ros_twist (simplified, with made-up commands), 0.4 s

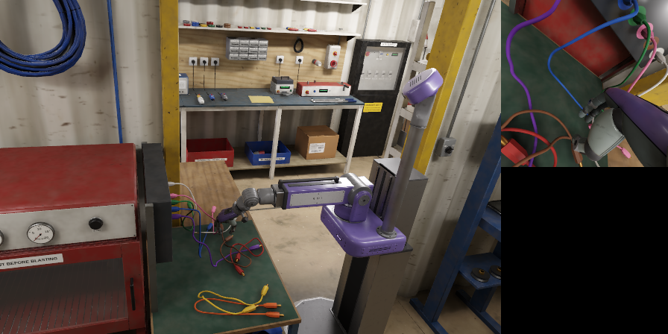R 636 -67 113, -10 -12 -99, 93 -35 -5, 31, tips 15 24 122, 23 71 123, 6 71 123, -9 32 79, -18 32 70. Base. Camera 988 1286 1157, -28 -85 -45, -96 28 8

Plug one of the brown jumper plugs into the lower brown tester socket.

twist: {linear: {x: -0.040, y: -0.101, z: -0.079}, angular: {x: -0.53, y: 0.02, z: -0.85}}
gripper: {position: 0.031}
thumb: {thumb_x: 0.000, thumb_y: 0.000, thumb_z: 0.000}
index: {index_x: 0.000, index_y: 0.000, index_z: 0.000}
middle: {middle_x: 0.000, middle_y: 0.000, middle_z: 0.000}
ring: {ring_x: 0.000, ring_y: 0.000, ring_z: 0.000}
little: {little_x: 0.000, little_y: 0.000, little_z: 0.000}
cmd_vel: {linear: {x: 0.000, y: 0.000}, angular: {z: 0.000}}
